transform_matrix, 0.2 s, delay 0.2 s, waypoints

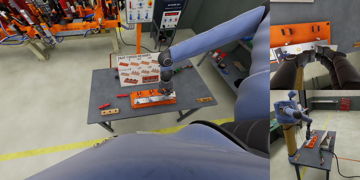R 498 -324 132, 0 -23 -97, -17 -96 23, 0, tips 0 -10 176, 15 10 177, -15 9 178. Base. Head -8 58. Camera 125 -17 843, 52 -7 -85, -14 -99 0
matrix: 0.986 -0.167 -0.001 0.498 -0.163 -0.960 -0.229 -0.324 0.037 0.226 -0.973 0.132; gripper: 0.000; thumb: 0.000 -0.010 0.176; index: 0.015 0.010 0.177; middle: -0.015 0.009 0.178
base: 0.000 0.000 0.000
head: -0.139 1.013

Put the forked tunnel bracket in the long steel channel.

matrix: 1.000 -0.006 -0.002 0.494 -0.006 -0.966 -0.258 -0.308 0.000 0.258 -0.966 0.110; thumb: 0.000 0.007 0.167; index: 0.015 -0.003 0.171; middle: -0.015 -0.006 0.171
head: -0.124 1.008
